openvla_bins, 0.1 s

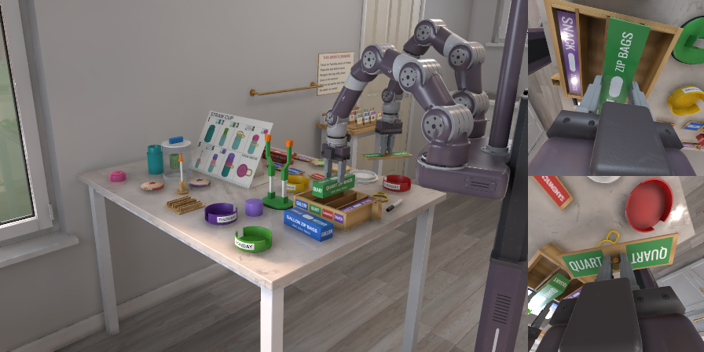R 495 -102 1861, -2 95 31, 97 -7 25, 17. L 258 4 1685, 0 95 31, -68 -23 70, 49. Base. Camera 1555, 0 -95 -32

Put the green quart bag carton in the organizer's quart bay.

128 128 128 128 128 128 30 128 129 129 128 128 128 125 128 128 128
